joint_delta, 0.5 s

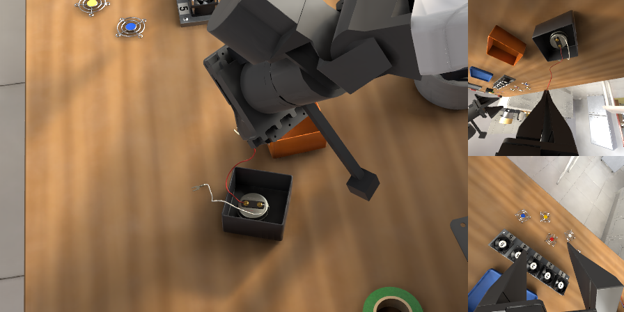R joints -24 -47 149 41 71 115, 307 -306 130, 66 7 -75, 58 -69 44, 75. L joints 30 -17 125 34 71 -23, 308 110 125, 33 -58 -75, 87 50 0, 2. Camera 433 602 752, -13 -59 -80, -97 25 -2

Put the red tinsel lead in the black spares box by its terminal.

L437355670435475514498
